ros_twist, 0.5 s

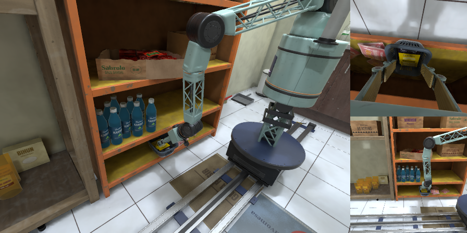R 618 382 221, 60 -27 -76, 40 92 -1, 94. Base. Camera 165 1221 1005, 37 -77 -52, -87 -48 9

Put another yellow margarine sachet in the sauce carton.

twist: {linear: {x: 0.012, y: -0.007, z: -0.012}, angular: {x: 0.01, y: 0.01, z: -0.01}}
gripper: {position: 0.094}
cmd_vel: {linear: {x: 0.000, y: 0.000}, angular: {z: 0.000}}
